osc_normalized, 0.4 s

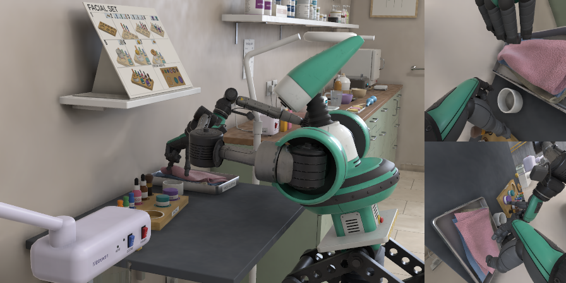R 604 -322 907, 44 -11 -89, -11 98 -18, 36, tips 15 21 124, 21 72 125, 4 73 125, -12 72 122, -27 75 109. L 629 -132 872, 12 24 -96, -88 48 1, 64, tips 15 7 125, 15 -101 125, 7 -44 74, -10 -40 66, -21 -39 60. Base. Camera -240 1652 1343, 38 -91 -18, -92 -39 2

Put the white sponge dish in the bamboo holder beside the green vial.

[0.000, 0.000, 0.000, 0.000, 0.000, 0.000, 0.23, 0.000, 0.000, 0.000, 0.000, 0.000, 0.000, 0.000, 0.000, 0.000, 0.000, 0.000, 0.000, 0.000, 0.000, 0.000, 0.087, -0.048, -0.223, 0.000, 0.000, 0.000, -0.33, 0.000, 0.000, 0.000, 0.000, 0.000, 0.000, 0.000, 0.000, 0.000, 0.000, 0.000, 0.000, 0.000, 0.000, 0.000, 0.000, 0.000, 0.000]
